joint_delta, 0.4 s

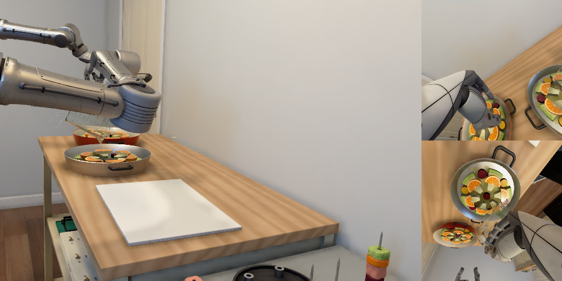R joints 78 16 -56 99 84 -56 -155, 555 304 259, 17 98 -7, -40 0 -92, 4, tips 17 42 134, 24 62 135, 6 63 135, -11 62 131. L joints 55 109 -52 115 90 -52 31, 563 538 271, 0 0 -100, -100 0 0, 24, tips 14 -23 134, 16 -79 136, 7 -47 80, -11 -43 71. Torso joints 715. Base. Camera 187 -1065 385, 49 85 -19, 87 -49 7

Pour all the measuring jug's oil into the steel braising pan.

R500500501500502500500496t498521491i498487495m500496498r500495498 Lt500500500i500500500m500500500r500500500 B500500500
